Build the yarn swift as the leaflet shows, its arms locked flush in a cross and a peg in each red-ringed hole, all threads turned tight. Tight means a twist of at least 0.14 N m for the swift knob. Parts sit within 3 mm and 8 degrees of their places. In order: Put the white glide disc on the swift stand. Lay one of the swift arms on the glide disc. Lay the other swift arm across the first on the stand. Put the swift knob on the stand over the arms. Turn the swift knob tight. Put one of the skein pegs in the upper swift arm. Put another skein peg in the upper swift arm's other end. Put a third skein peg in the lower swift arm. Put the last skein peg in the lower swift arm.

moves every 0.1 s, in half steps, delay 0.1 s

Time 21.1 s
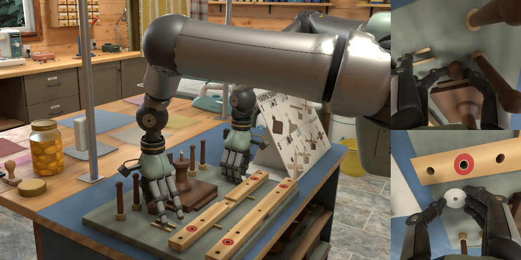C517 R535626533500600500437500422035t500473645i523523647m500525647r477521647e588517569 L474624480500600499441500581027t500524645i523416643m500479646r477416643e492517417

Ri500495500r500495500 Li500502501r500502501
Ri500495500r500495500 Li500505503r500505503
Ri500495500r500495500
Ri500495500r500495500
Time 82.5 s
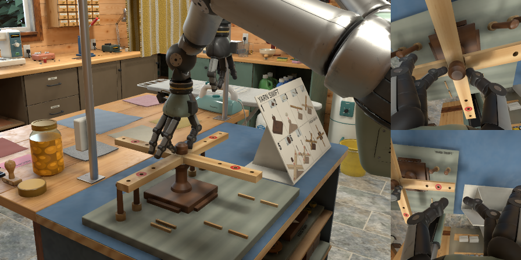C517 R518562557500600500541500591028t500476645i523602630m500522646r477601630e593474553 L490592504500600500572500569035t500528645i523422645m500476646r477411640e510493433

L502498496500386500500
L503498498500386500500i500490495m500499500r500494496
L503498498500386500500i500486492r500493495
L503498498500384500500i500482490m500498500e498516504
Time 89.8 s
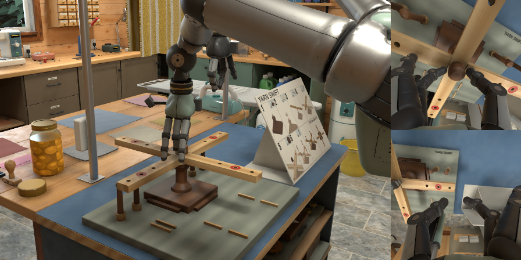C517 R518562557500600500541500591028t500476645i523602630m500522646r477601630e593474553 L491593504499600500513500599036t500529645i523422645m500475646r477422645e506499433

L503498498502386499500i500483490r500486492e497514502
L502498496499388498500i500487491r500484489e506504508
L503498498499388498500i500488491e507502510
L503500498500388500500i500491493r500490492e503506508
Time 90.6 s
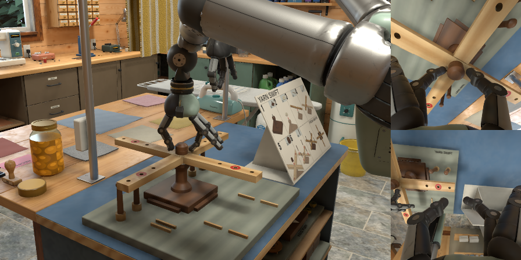C517 R518562557500600500541500591028t500476645i523602630m500522646r477601630e593474553 L491593504499600500400499490038t500529645i523400631m500473646r477398630e505502433

L500498497502388499500e504502505
L502498496500384497500e503506508
L503498498500382497500e503506508
L502500496500382500500e503506508
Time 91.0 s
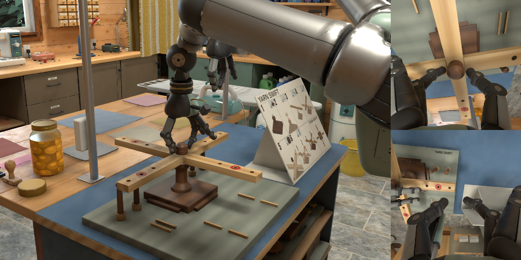C517 R518562557500600500541500591028t500476645i523602630m500522646r477601630e593474553 L491593505500600500442500418038t500529645i523401632m500473646r477398629e505502433

L502500496500408500500e505500506
L502498496500456500500
L500496497500488500500
hold
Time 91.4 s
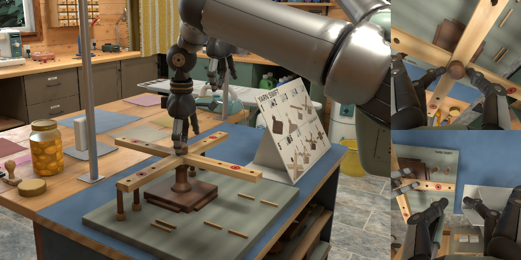C517 R518562557500600500541500591028t500476645i523602630m500522646r477601630e593474553 L491593505500600500480500402038t500529645i523401632m500473646r477398629e506501433

L502500496
L502500496500504500500t500496499m500503500
L502498496500506500500t500494499m500504500
L502498496500510500500m500504500
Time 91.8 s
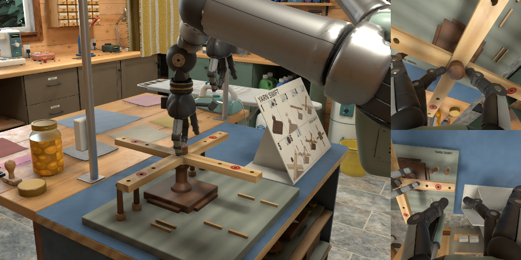C517 R518562557500600500541500591028t500476645i523602630m500522646r477601630e593474553 L491593505500600500479500402036t500528645i523401632m500474646r477398629e506502433

L502498496500512500500t500495500m500504500
L502498496500518500500t500500501m500500501
L502498496501528502500t500492498i500498498m500513496r500502502
L503498498501552502500t500484494i500501501m500525490r500505504
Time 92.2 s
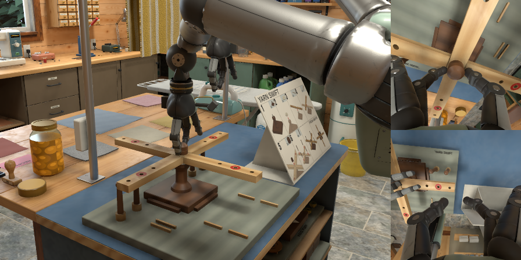C517 R518562557500600500541500591028t500476645i523602630m500522646r477601630e593474553 L491593504500600500468500405032t500525645i523401632m500476647r477398629e506501434

L502498496500582500500t500480492i500505504m500530486r500506505
L502498496500602500500t500482493i500506505m500526489r500506505e518474507
L502498496500606500500i500507505r500506505
L502498493500608500500t500483494i500506504m500525490r500507505
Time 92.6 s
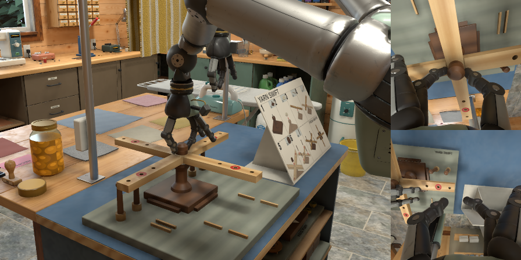C517 R518562558500600500541500591028t500476645i523602630m500522646r477601630e593474553 L491593505500600500418500442027t500523644i523405636m500478646r477403634e508497434

L502498493500608500500r500507505e510486503
L502498493500606500500i500505503m500524491r500507504e504500505
L502498493500608500500t500484495i500506503r500507504e500504500
L502498493501608502500i500506503r500507504e501502502
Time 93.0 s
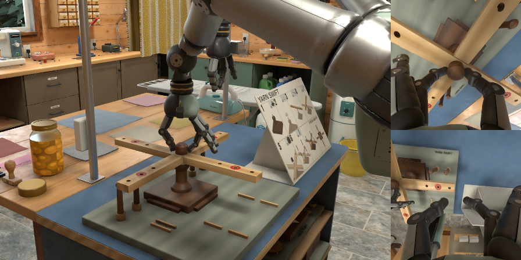C517 R518562558500600500541500591028t500476645i523602630m500522646r477601630e593474553 L491593505500600500404500529027t500523644i523413641m500478646r477413640e510493434

L500498493501608502500i500505503r500507504e501504504
L500498493500596500500i500505503m500523491r500507504e501506504
L500498493500576500500e500506503
L501498494500560500500t500484495i500502501m500522492r500504502e501506504
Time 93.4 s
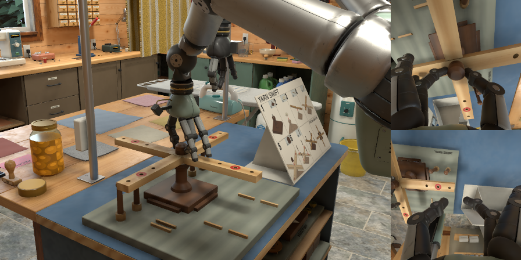C517 R518562558500600500541500591028t500476645i523602630m500522646r477601630e593474553 L491593504500600500441500581027t500524645i523418644m500479646r477419644e510493434

L501498494501556502500t500485495m500521492
L500498493501556502500e501504504
L498498494500556500500i500501500
L498498494500554500500e502508506
